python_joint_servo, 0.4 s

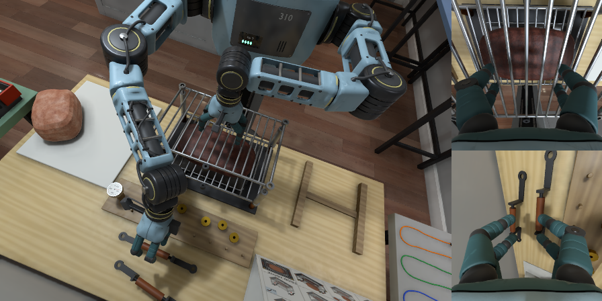R joints 87 23 -103 59 70 -60 -120, 692 -196 120, 45 -12 -88, -86 22 -47, 34, tips 19 -25 131, 19 25 131, -19 25 131, -19 -25 131. L joints 94 5 -89 96 -87 90 -10, 368 -77 209, 0 0 -100, -20 -98 0, 95, tips 18 55 131, 19 -56 131, -19 -56 131, -19 55 131. Torso joints 700. Base. Camera 741 -85 744, -50 5 -87, -13 98 13
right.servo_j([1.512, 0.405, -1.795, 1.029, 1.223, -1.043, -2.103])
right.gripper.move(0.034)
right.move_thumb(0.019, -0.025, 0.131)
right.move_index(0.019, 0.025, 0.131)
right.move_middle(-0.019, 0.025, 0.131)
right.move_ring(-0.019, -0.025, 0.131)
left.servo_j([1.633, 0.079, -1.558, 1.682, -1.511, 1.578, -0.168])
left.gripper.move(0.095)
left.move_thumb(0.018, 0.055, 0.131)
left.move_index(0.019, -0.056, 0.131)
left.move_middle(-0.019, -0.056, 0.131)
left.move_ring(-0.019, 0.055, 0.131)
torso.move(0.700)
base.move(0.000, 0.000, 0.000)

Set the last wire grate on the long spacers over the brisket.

right.servo_j([1.512, 0.406, -1.795, 1.032, 1.222, -1.043, -2.101])
left.servo_j([1.630, 0.085, -1.557, 1.689, -1.515, 1.570, -0.166])
left.gripper.move(0.079)
left.move_thumb(0.018, 0.033, 0.132)
left.move_index(0.019, -0.022, 0.131)
left.move_middle(-0.019, -0.023, 0.132)
left.move_ring(-0.019, 0.023, 0.131)
